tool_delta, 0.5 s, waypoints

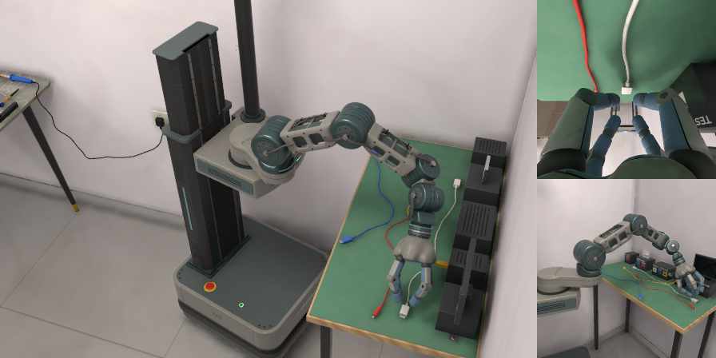R 282 1345 1007, -23 74 -63, 49 -47 -73, 37, tips 0 -28 158, 28 0 158, 0 28 157, -27 0 158. Camera 1401, -4 67 74, 100 6 0

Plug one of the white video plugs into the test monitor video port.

R508491526500500501501t500500500i500500500m500500500r500500500
